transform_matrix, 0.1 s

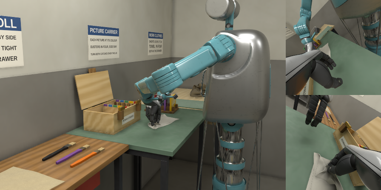R 438 16 34, 0 0 -100, 71 71 0, 0, tips 15 39 125, 21 50 126, 4 47 124. L 359 183 77, 0 0 -100, 0 100 0, 41, tips 15 -18 124, 21 -75 125, 4 -74 126. Base. Camera -145 1436 465, 41 -89 -18, -91 -42 1
right matrix: -0.707 0.707 0.001 0.438 0.707 0.707 0.001 0.016 0.000 0.001 -1.000 0.034; gripper: 0.000; thumb: 0.015 0.039 0.125; index: 0.021 0.050 0.126; middle: 0.004 0.047 0.124
left matrix: -1.000 -0.001 -0.003 0.359 -0.001 1.000 0.002 0.183 0.003 0.002 -1.000 0.077; gripper: 0.041; thumb: 0.015 -0.018 0.124; index: 0.021 -0.075 0.125; middle: 0.004 -0.074 0.126
base: 0.000 0.000 0.000

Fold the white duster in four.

right matrix: -0.707 0.707 0.001 0.439 0.707 0.707 0.001 0.018 0.000 0.002 -1.000 0.039; thumb: 0.019 0.074 0.108; index: 0.019 0.028 0.114; middle: 0.005 0.038 0.119
left thumb: 0.016 -0.018 0.124; middle: 0.004 -0.075 0.125
